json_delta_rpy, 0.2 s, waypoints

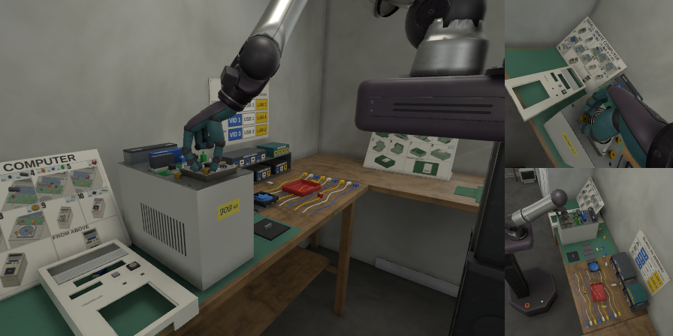R 411 253 278, -1 1 -100, 89 45 -1, 22, tips 15 29 125, 23 66 125, 6 65 125, -10 41 66, -21 39 60. Base. Camera -26 614 422, 63 -73 -26, -76 -65 0

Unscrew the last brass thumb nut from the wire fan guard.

{"arm": {"position": {"x": -1.4, "y": -0.8, "z": 0.2}, "rotation": {"roll": -0.4, "pitch": -0.9, "yaw": -39.5}, "thumb": {"thumb_x": -0.6, "thumb_y": 0.6, "thumb_z": -0.9}, "index": {"index_x": 0.0, "index_y": -0.2, "index_z": 0.0}, "middle": {"middle_x": 0.0, "middle_y": -0.1, "middle_z": 0.0}, "little": {"little_x": 0.2, "little_y": 0.0, "little_z": 0.1}}, "base": {"forward": -0.2, "left": -0.1, "turn_left": 0.0}}
